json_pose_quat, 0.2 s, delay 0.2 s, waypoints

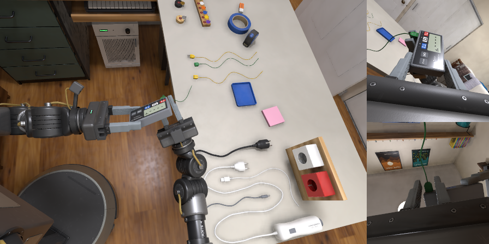R 536 -253 231, 42 77 49, -73 60 -32, 27. L 450 -218 243, 60 -80 1, -66 -49 56, 62. Camera 294 -357 767, 38 5 -92, 50 -85 16
{"right": {"position": [0.536, -0.253, 0.231], "rotation": [0.811, -0.337, 0.380, 0.292], "gripper": 0.027}, "left": {"position": [0.450, -0.218, 0.243], "rotation": [0.492, 0.693, -0.114, 0.515], "gripper": 0.062}}

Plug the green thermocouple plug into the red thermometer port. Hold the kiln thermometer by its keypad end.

{"right": {"position": [0.533, -0.260, 0.224], "rotation": [0.811, -0.338, 0.379, 0.290]}, "left": {"rotation": [0.492, 0.693, -0.112, 0.515], "gripper": 0.052}}
